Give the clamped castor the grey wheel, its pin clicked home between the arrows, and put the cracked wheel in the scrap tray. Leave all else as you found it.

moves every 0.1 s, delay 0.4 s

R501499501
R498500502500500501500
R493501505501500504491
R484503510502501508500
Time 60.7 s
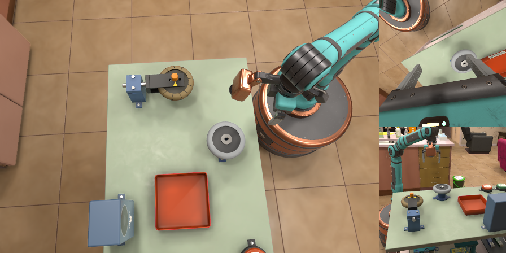C573 R566694325500600500483500401110

R473506516503501513491
R462509521504501517500
R455510524504501521491
R452511526505502523500
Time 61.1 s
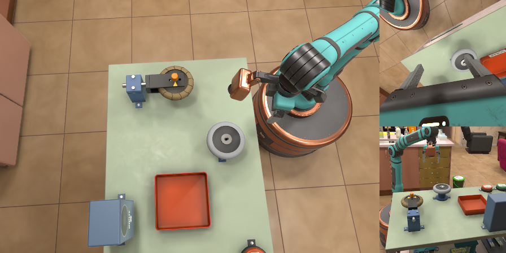C573 R563694326496600501483500401101

R450510527505502523492
R450510527505502523500
R449510527505501523491
R450510528505501524500
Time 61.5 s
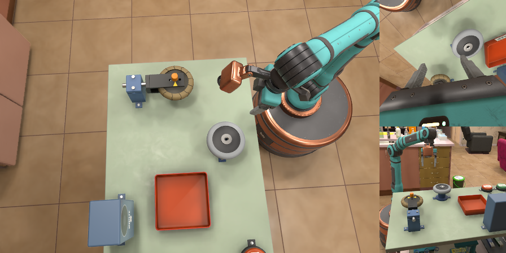C573 R546699334471595507480501402075

R451509528506501524492
R451509527506502524500
R451509526505502524491
R451508527505502524500
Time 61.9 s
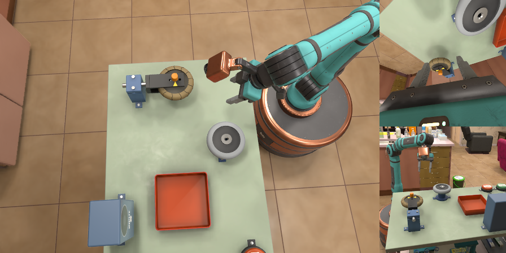C573 R528703343447584513479501402058

R452508527505501524493
R454507526505501523500
R457507524505501521500
R465505520504501517500
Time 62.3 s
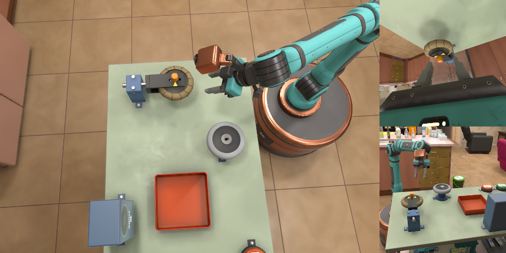C573 R512706351429568518476501403049

R475503514503501513500
R487501509502500508500
R495500505501500504497
R499499503
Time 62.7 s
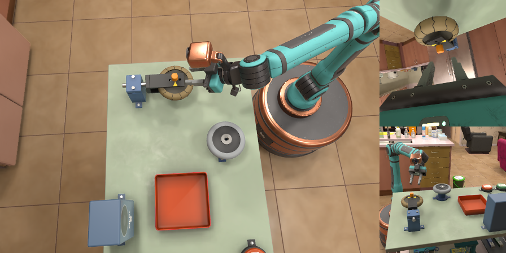C573 R496709360414546523474500403042

hold
hold
hold
hold
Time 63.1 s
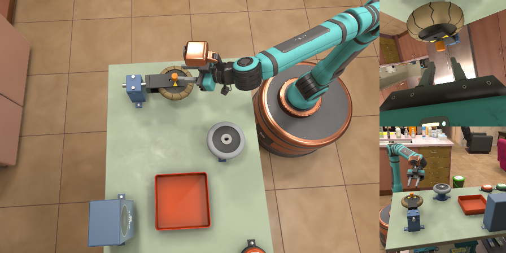C573 R493710361412541524474500403039

hold
hold
R502498501
R503497502
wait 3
R499501501
R496504502
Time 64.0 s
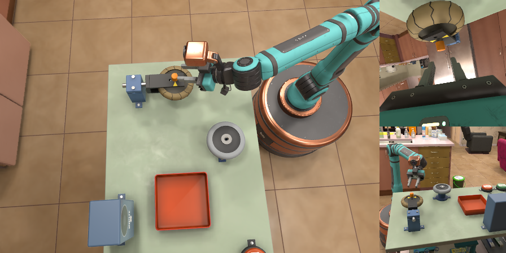C573 R493709361412541524474500403039

R492510503
R488515504500501501500
R486519504
R486519503
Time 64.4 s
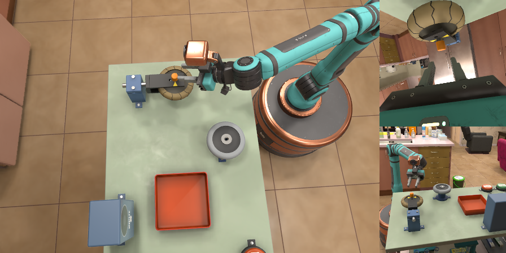C573 R493710361412541524474500403039

R489518503
R493515503
R496510503
R499506502
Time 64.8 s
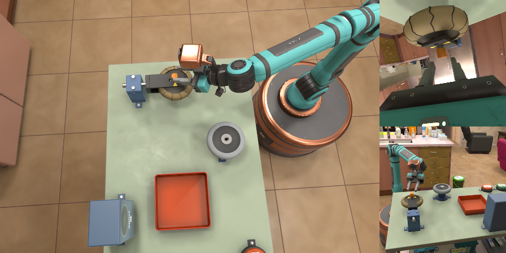C573 R487717362412540524473500404039

hold
hold
hold
R501498501500500500461
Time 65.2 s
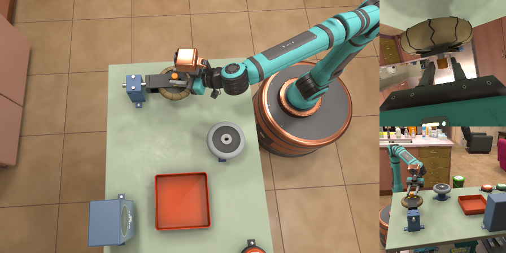C573 R485721363412540524473500404039

hold
hold
hold
hold
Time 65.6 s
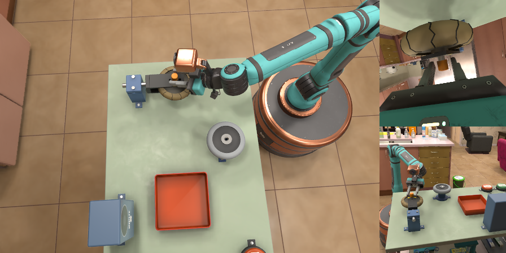C573 R485721363412540524473500404029

hold
R501496501
R501493501
R501487501
R502480501
R502471501
R502466501
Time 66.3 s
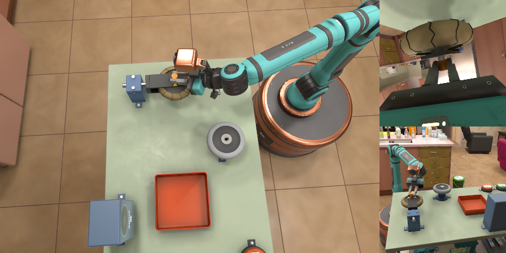C573 R485722363412541524473501404021

R503456500
R504452501
R507453501498500500500
R507467503497501496500
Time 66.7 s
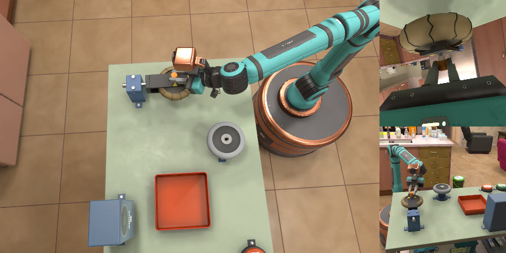C573 R485718363413542525473501404021

R510482505495503491500
R516492507493504487500
R522503508491504483500
R526510508490504481500
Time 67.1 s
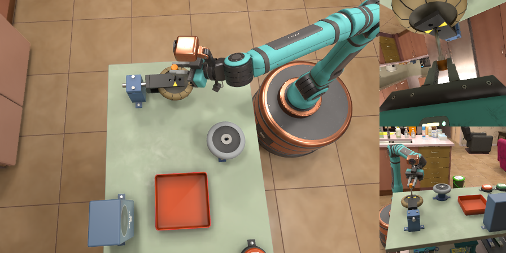C573 R486703363412542524473500404021

R527518508490505480500
R528524508489505480500
R528527508489505480500
R528527509489505480500
